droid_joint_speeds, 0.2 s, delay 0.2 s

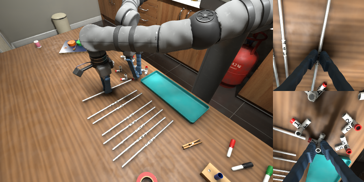R joints 64 26 -77 96 -138 103 -95, 495 -37 833, -6 17 -98, -78 -62 -6, 11. L joints 73 -5 -80 35 -140 100 18, 657 -14 817, 0 0 -100, 14 -99 0, 6. Camera 693 458 1300, -24 -62 -74, -92 39 -3

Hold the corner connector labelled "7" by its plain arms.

[0.01, -0.02, 0.00, -0.05, 0.01, -0.01, -0.03, 1.00, 0.00, 0.00, 0.00, 0.00, 0.00, 0.00, 0.00, 0.97]
